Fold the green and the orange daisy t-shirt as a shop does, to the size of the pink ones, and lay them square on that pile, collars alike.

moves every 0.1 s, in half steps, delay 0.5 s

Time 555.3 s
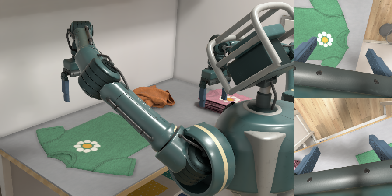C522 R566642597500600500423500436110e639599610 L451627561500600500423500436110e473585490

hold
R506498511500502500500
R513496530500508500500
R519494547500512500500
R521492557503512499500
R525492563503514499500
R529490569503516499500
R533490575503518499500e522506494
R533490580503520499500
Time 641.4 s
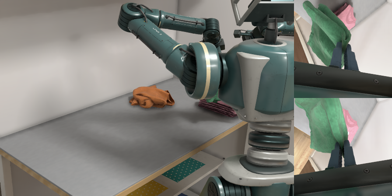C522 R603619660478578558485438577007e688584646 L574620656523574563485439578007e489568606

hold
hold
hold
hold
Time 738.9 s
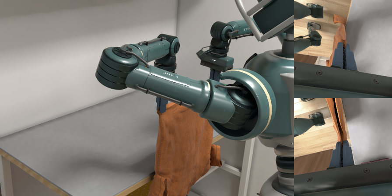C522 R567632607497600504426495568003e632577644 L515633551497600503427495568003e484577482

R467560531502500501500 L465558531501500503500
R456558542503500503500 L454556541505500504500
R450556546504500506500e468524497 L449558548505500504500
R449554548506498507500e471518496 L449556548506500507500
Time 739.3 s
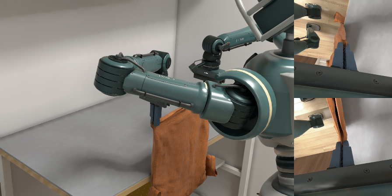C522 R562648611499600501426499568003e628584646 L511648555499600501426499568003e482582487

R449542548506498507500 L449542548506500507500e503518529
R449530548506500507500 L447528547506500507500e503514528
R449522548506500507500 L446520549506500507500e504512530
R452520545505500504500 L452520545505500504500e505512528
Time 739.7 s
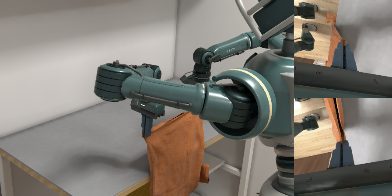C522 R554661618499600501427499568003e622590646 L503661562499600501427498568003e481589492

R470512529 L471512527503500503500
L490502509
R500498500501500503500
hold
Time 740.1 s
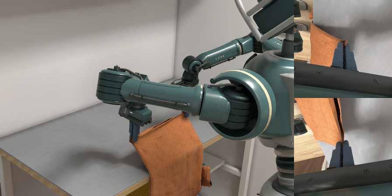C522 R543670628495600505426493567003e615594645 L492671572495600505427493568003e482594499

hold
hold
hold
hold
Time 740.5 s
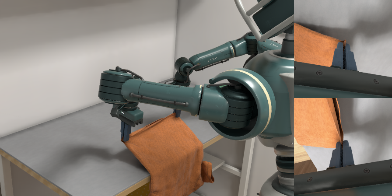C522 R537673634493600507426490567003e611596644 L485674578492599507427490568003e482596504

hold
hold
hold
hold
